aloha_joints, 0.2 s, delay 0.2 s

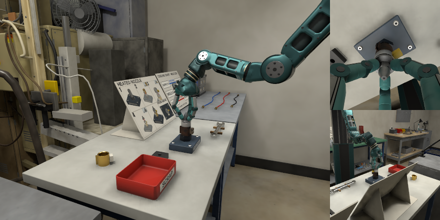R joints -6 28 75 27 -74 139, 579 100 133, -1 1 -100, -68 -73 0, 20, tips 0 -19 152, 16 9 152, -15 9 152. Torso joints 845. Base. Camera 47 780 369, 68 -70 -24, -72 -70 0
[-0.103, 0.495, 1.314, 0.464, -1.284, 2.421, 0.14, 0.000, -0.019, 0.152, 0.016, 0.009, 0.152, -0.015, 0.009, 0.152, 0.845, 0.000, 0.000, 0.000]

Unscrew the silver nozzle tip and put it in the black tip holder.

[-0.118, 0.472, 1.352, 0.397, -1.237, 2.536, 0.15, 0.000, -0.020, 0.151, 0.017, 0.010, 0.151, -0.017, 0.010, 0.152, 0.845, 0.000, 0.000, 0.000]
